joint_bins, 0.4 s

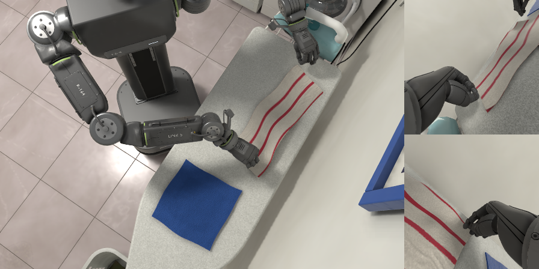R joints 71 -8 -90 72 26 -46 59, 536 253 936, 24 23 -94, 71 62 33, 0, tips 13 48 101, 22 41 105, 4 37 101, -11 42 103, -23 44 92. L joints 75 133 -113 122 69 0 11, 265 539 933, 33 6 -94, -93 -17 -34, 0, tips 15 -35 103, 17 -43 102, 4 -38 98, -11 -64 102, -24 -66 92. Torso joints 735. Camera 693 37 2003, -25 8 -96, 31 95 -1

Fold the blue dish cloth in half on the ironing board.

131 138 132 150 123 87 153 184 127 97 129 130 156 129 126 155 128 128 155 128 128 154 127 110 105 156 143 36 110 229 146 125 155 130 128 101 133 127 104 134 128 123 128 129 123 128 128
